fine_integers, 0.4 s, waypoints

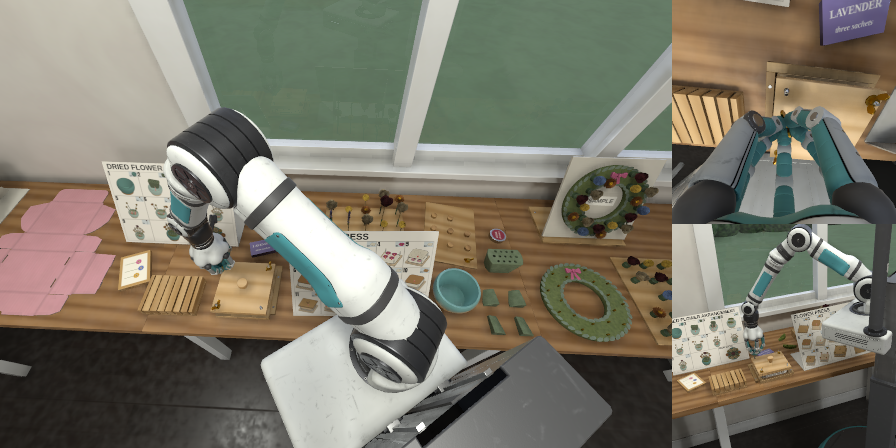R 548 239 117, 0 0 -100, -99 -15 0, 3, tips 0 -8 145, 13 -5 145, 10 9 145, -4 6 148, -9 -3 147. Base. Camera 5 151 943, 49 -30 -82, -52 -86 0
54791,23943,11701,-23826,20450,9,327,0,-826,14482,1269,-477,14455,988,910,14513,-381,613,14770,-922,-302,14738,0,0,0

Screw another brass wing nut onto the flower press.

53265,24649,8492,-23916,20370,21,0,0,-126,14087,285,-91,13877,64,93,13801,615,-815,13653,617,187,13702,-3,-7,-2
